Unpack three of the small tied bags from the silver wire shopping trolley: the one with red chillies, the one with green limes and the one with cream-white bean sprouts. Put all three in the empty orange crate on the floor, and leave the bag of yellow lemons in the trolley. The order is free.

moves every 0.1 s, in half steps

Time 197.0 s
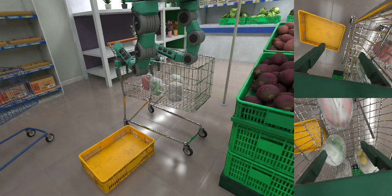C527 R510627645500600500566500575104e581582586 L433619611500600500566500575104e479581532

hold
R500494500500490500500 L494500480500510500500
R500486500500476500500 L482500449500524500500
R499478499500464500500 L475500420500536500500
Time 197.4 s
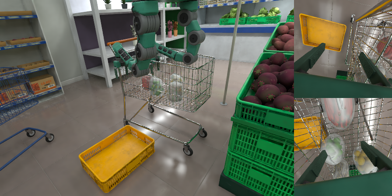C527 R510625646500600500558500581104e581582586 L431619605500600500573500568104e480582529

R500476497500460500500 L469500406500540500500
R501480499500450500500 L476502424500554500500
R501490501500436500500 L488502463500574500500
R500498503500424500500 L497500492499590501500
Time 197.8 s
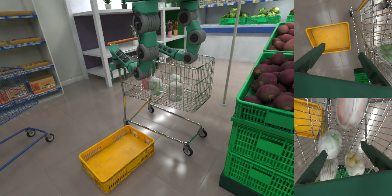C527 R510622645500600500523500597104e580581586 L427619593500600501595500531104e482584521

R500500503500422500500 L499500501497596500500
R500500500500422500500 L500500500499596501500
R499500499500422500500 L500500500500596500500
R500500500500420500500 L501500499500596500500
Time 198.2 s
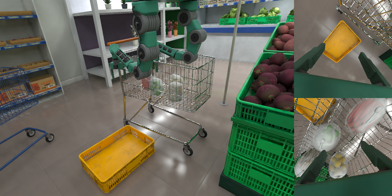C527 R510622645500600499469501595104e580580586 L427619593500600500594500466104e482583521

R500500500501420499500 L499498501500596500500
R499498501501420501500 L500500500500596500500
R501500499500420500500 L500500500500596500500
R501500499500420500500 L500500500500596500500
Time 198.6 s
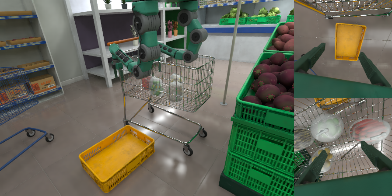C527 R510622645500600500423500564104e581578586 L427619593500600500553500415104e482582521

R500500500500422500500 L500500500500596500500
R499500501500422500500 L500500500500596500500
R500500500500422500500 L500500500500596500500
R500500500500420500500 L500500500500596500500
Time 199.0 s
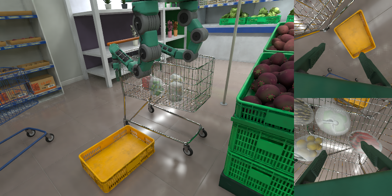C527 R509622646500600500401500515104e581577586 L427619593500600500489500401104e483581520

R500500500500420500500 L500500500500598500500
R500500500500420500500 L500500500500596500500
R500500500500422500500 L500500500500596500500
R501502499500424500500 L500500500500588500500
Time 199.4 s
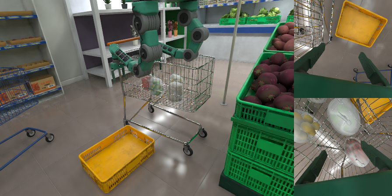C527 R510622645500600500408500461104e581575586 L427619593500600500430500428104e483579520

R500500500500432500500e503486497 L500500500500576500500e501498499
R499498501500452500500 L500500500500550500500
R500500500 L500498503500524500500
L500500500
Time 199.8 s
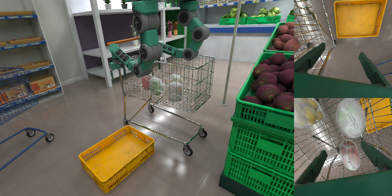C527 R509622646500600500422500438104e581573586 L427619593500600500412500452104e483579520

hold
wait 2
R500494500 L500494500
R500484500e501484499 L500486500e501484499
R500472500e501470499 L500474500e503470497
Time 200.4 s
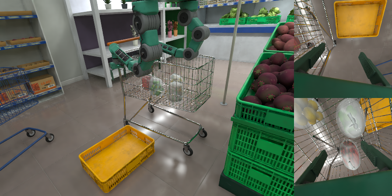C527 R510621645500600500422500438104e581572586 L427618593500600500412500452104e483578520

R499464501e501460499 L500464500e501458499
R500456500e501454499 L500456500e501454499
R500446500e501448499 L500446500e500448500
R500438500e500446500 L500436500e500446500
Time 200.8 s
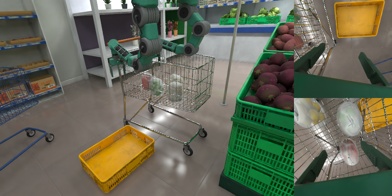C527 R510612645500600500422500438104e581563586 L427609593500600500412500452104e483569520

R500438500e500448500 L500438500e499446501
R500444500e500448500 L499444501e500448500
R500448500e501448499 L500448500e500448500
R500452500500498500500e501450499 L500450500e500450500
